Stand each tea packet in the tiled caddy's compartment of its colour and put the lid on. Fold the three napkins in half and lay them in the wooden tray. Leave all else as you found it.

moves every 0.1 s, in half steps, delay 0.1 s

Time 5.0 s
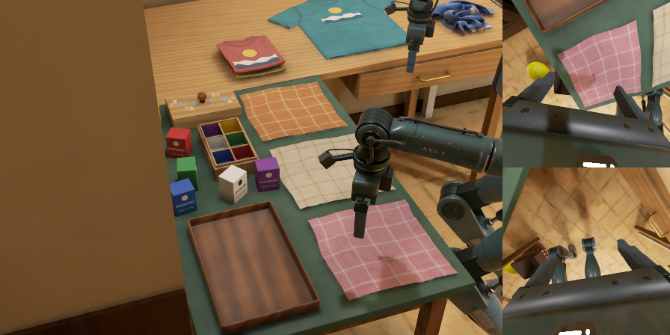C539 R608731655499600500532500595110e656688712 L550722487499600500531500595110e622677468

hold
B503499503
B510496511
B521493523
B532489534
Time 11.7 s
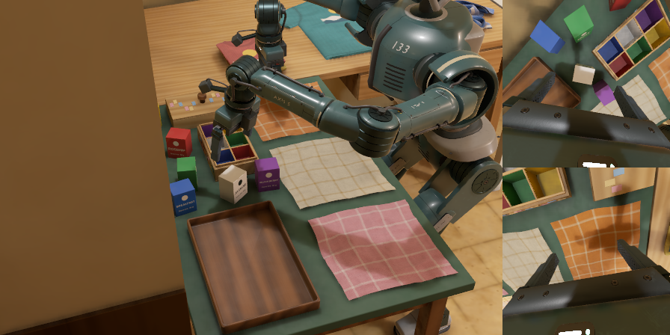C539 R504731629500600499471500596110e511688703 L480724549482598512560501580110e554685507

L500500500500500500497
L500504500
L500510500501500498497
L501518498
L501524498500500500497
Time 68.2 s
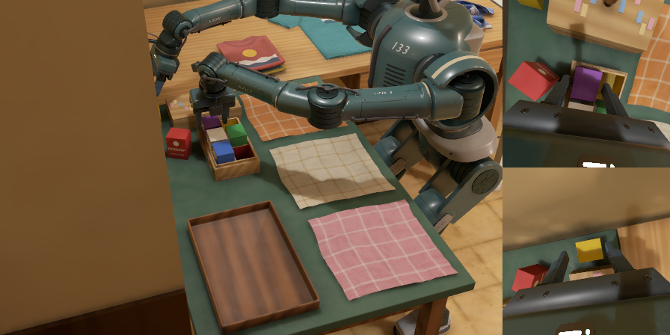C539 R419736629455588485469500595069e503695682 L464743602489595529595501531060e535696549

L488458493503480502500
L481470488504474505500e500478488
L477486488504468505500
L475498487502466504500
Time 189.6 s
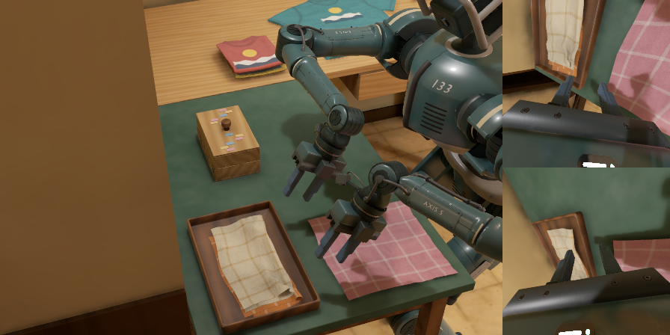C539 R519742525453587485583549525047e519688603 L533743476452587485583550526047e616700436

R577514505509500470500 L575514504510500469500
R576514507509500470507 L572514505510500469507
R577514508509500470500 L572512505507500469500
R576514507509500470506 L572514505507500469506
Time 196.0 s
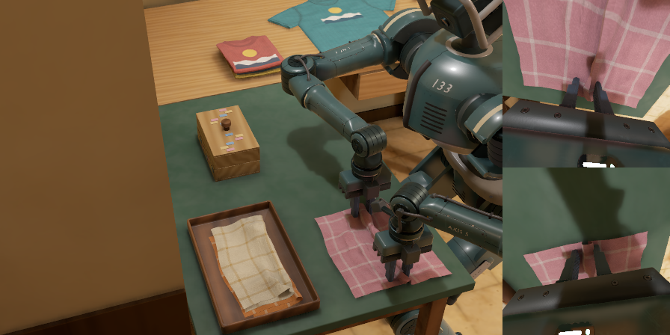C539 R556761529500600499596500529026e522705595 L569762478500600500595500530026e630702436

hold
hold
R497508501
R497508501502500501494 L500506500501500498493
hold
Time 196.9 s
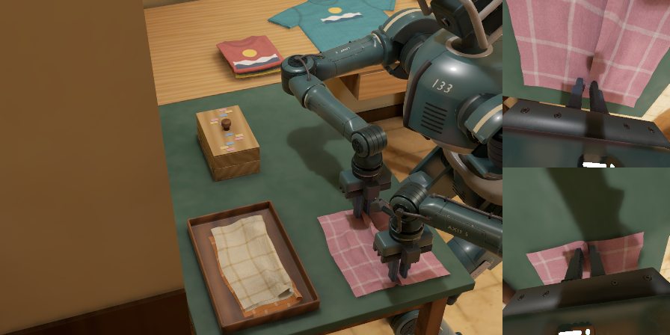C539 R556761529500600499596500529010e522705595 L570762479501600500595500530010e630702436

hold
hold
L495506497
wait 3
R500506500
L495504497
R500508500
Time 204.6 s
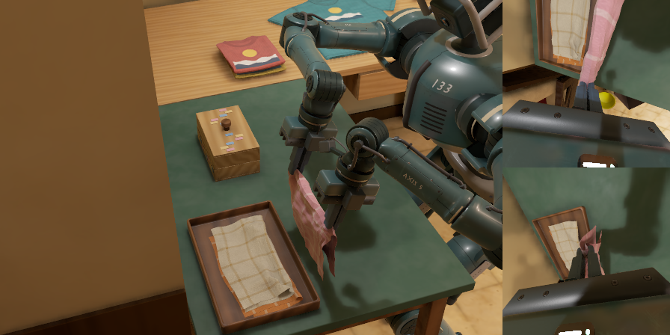C539 R514721522471595491591530527007e522678600 L528719472471595491591531528002e603694439

R430502487495500516500 L428500486495500516500
R431500486495500516500 L430498485495500516500
R432500484496500514500 L431500486495500516500
R431502483497500512500 L432500484496500514500
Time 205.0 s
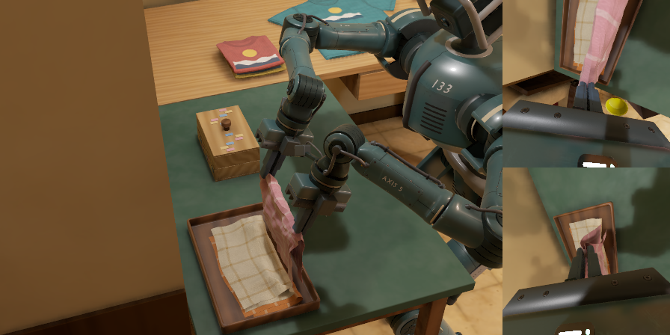C539 R496721518459591487587543526007e522679599 L510719469459590487586543527002e594694443

R432502481497500512500 L432502484497500512500
R433504482497500512500 L431504483497500512500
R433506482495500511500 L432504484497500512500
R438508483496500510500 L440506484496500510500
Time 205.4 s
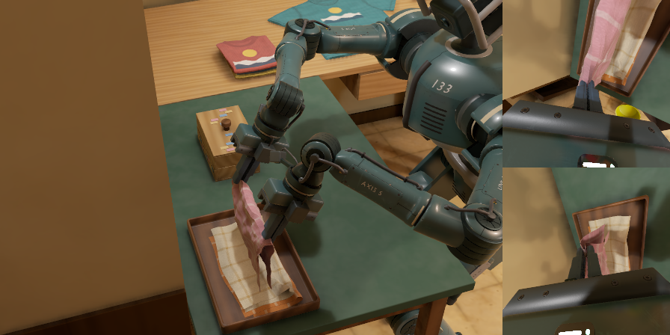C539 R481722514452586486583550525007e523682594 L495720465451586485582551526002e587695446

R446508485497500508500 L444508484496500510500
R454506488497500508500 L452506487497500508500
R460506489 L460504489499500506500
R466504491498500503500 L468504492
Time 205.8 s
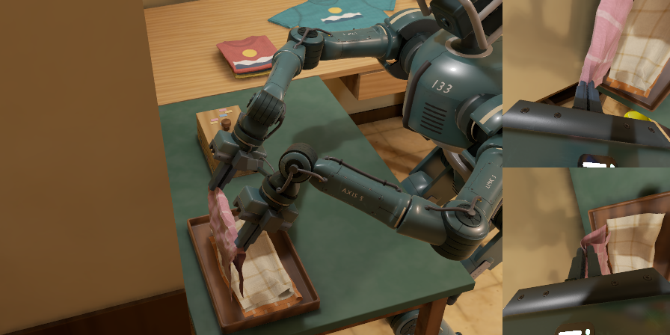C539 R469724511447583484580555524007e525684589 L483721462446583483579556525002e581696450

R475504491498500503500 L474504493498500503500
R484502495 L483502494
R490502496501500503500 L490502496
R495500497499500502495 L496500500
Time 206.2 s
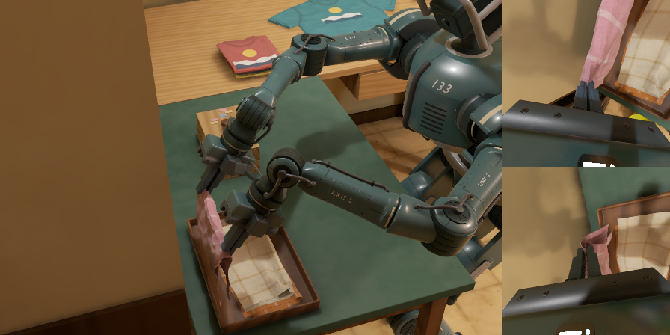C539 R465724510446582484579557523004e526686586 L479722460445581482578558524002e579697452

R498500499
hold
hold
hold
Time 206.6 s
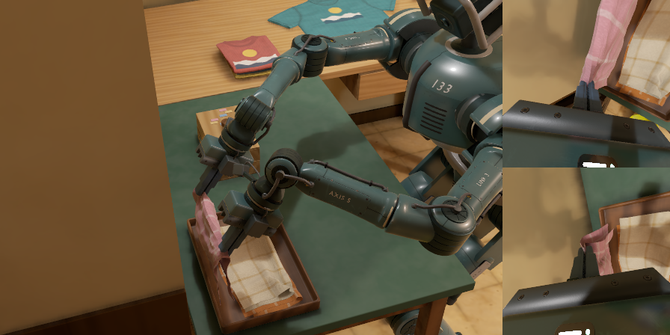C539 R464724510445582483579557523002e527686586 L478722460445581482578558524002e578697452

hold
hold
hold
hold
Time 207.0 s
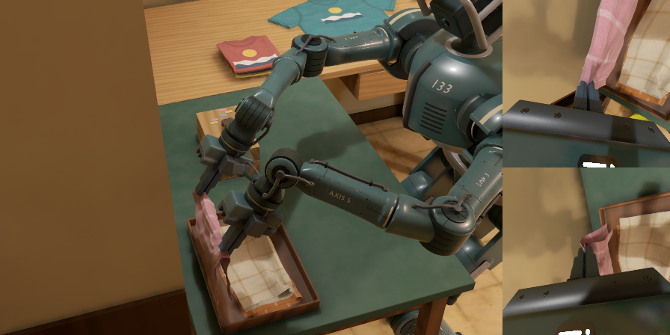C539 R464724510445582483579557523002e527686586 L478722460445581482578558524002e578697452

hold
hold
hold
hold
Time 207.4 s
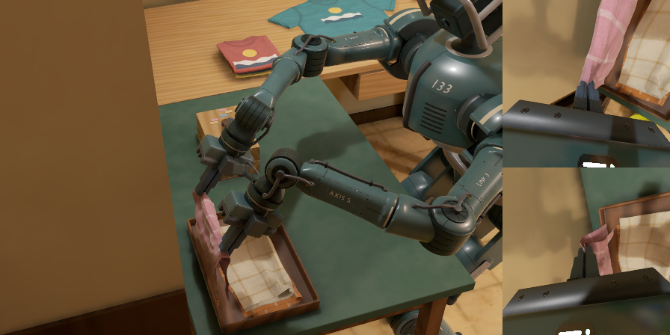C539 R464724510445582483579557523002e527686586 L478722460445581482578558524002e578697452

hold
hold
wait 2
R504504500 L503504499502500501500e505496496
R508508503502498501500 L506508501
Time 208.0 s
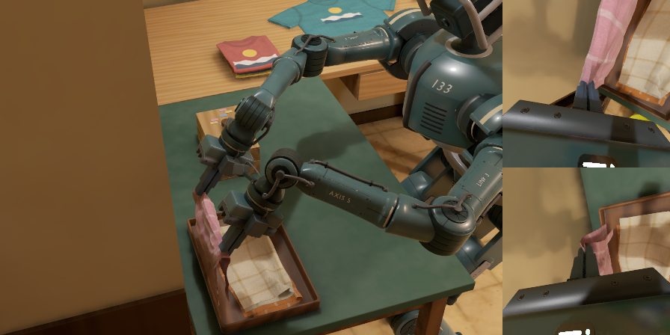C539 R464725510445582483579557523002e526686586 L478722460445581483578558524002e579696452

R511514505 L511514505
R515520507 L516520508499502502500
R523528509499500502500 L523526509
R526532511 L527532510501500503500
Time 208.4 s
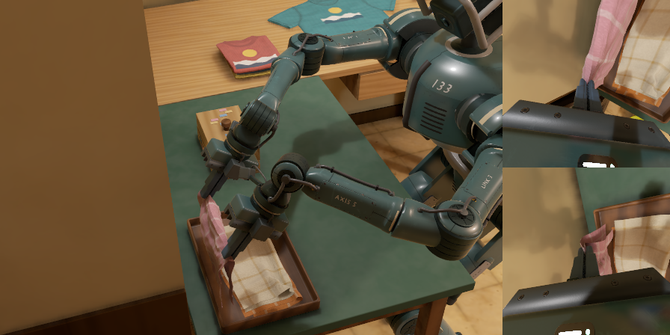C539 R468729511444581483578558524002e524687591 L482726462444581483577559524002e582698449

R529534511499500502500 L530536512
R530538509499500502500 L533540511501500503500
R529538511499500502500 L533540511498500503500
R529538511501500503500 L533540511498500503500
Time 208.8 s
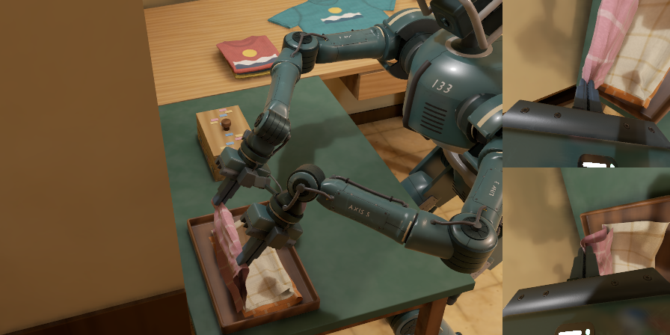C539 R474737513443580482577560523002e521689596 L489735464442579482576561524002e589703445

R530536509500500504500 L533538511
R531532507 L536536510501500503500
R531530510499500502500 L538534511500500504500
R533526511498500503500 L538532511
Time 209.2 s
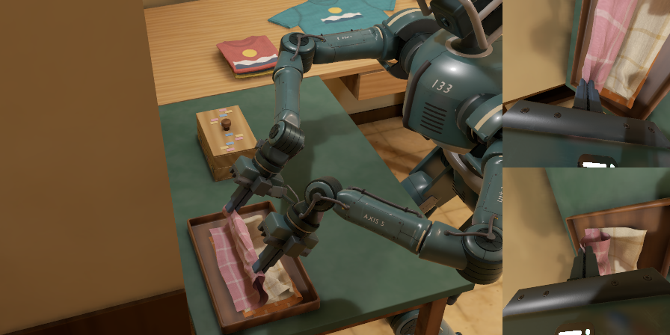C539 R481744515441579482575562523002e520691599 L497743467440578482574563523002e596706442

R531522510 L536528510499500502500
R527516510501500503500 L531524510499500502500
R524512508501500503500 L526518507499500502500
R520508505499500502500 L520514505501500503500
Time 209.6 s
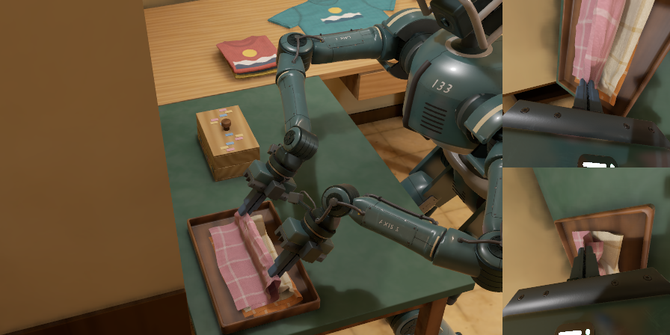C539 R487748517439577481573564523002e520692601 L504748469439577481573564523002e601708440

R514506504 L514510504
R508504503 L510506504499500502500
R503502502 Le504494498
hold
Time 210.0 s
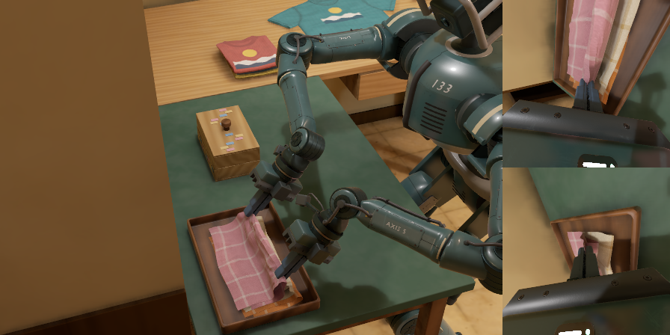C539 R489749518439577481573564522002e519693602 L506749469437575481572566523002e603708440

hold
hold
R502500501499500502500 L500500500
R504498500 L502500501
R506498501 L506498501
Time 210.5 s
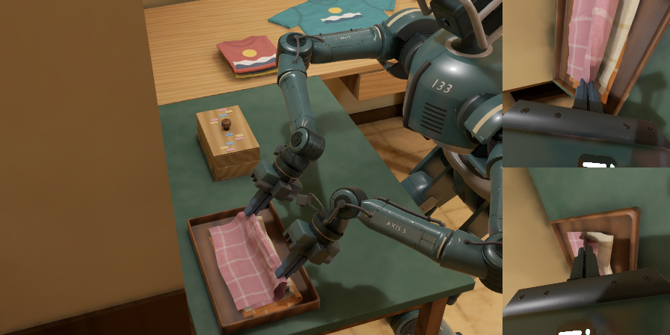C539 R490749518438576481573565522002e519693602 L506749469437576481572565523002e603708440

R508498503 L509498501
R510496504 L510496504
R511496505 L511496505
R516496505 L514496504
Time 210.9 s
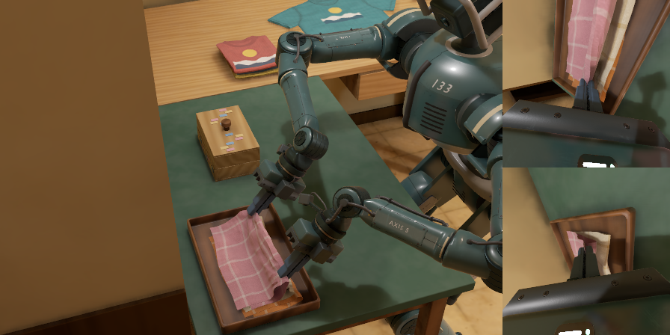C539 R491748519438576481573565522002e519692602 L508749470437576481572565523002e605708439

R516496505 L514496504
R514496504 L512496503
R512496503 L510496504
R510498504 L510498504
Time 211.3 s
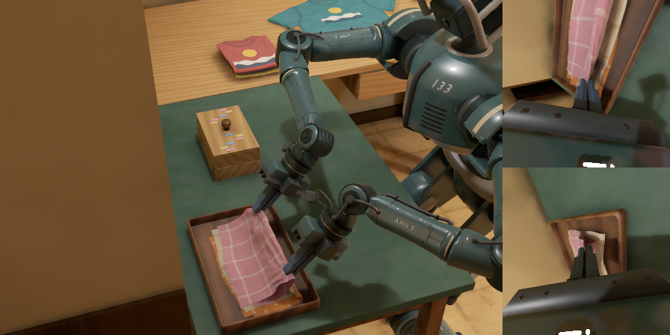C539 R495748520438576481573565522002e519691603 L511748471437576481572566523002e607707439

R508498503 L508498503
R506498501
R504498500 L503500499
L502500501
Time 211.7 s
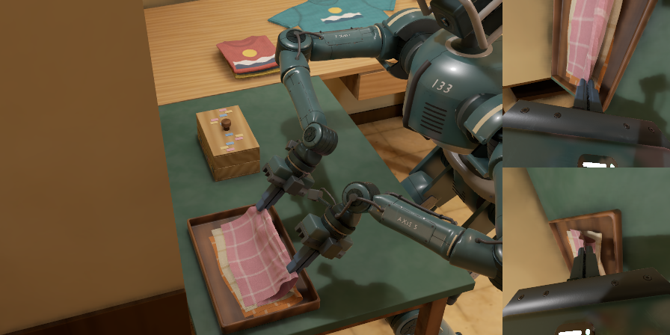C539 R496747520438576481573565522002e519691603 L512748471437576481572565523002e607707439

L502500501
hold
hold
R497504498 L497502498
R492508497 L492506497
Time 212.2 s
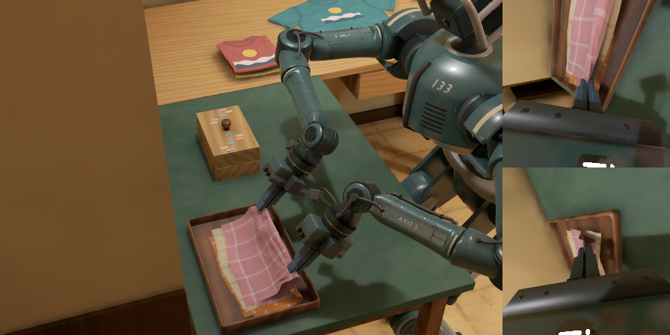C539 R496747520438576481573565522002e519691603 L512748471437576481572565523002e607707439

R492510497 L489510498
R492508497500500500524 L492508497499500497525
L496504500
hold
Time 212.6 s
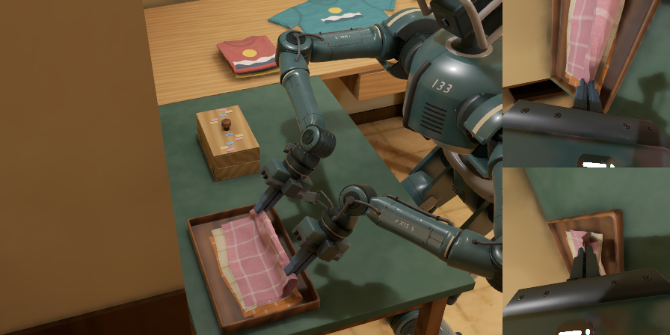C539 R495749520438576481573565522011e519692603 L510749471438576481573565523009e606708439

hold
hold
hold
hold
R503494502 L504494500
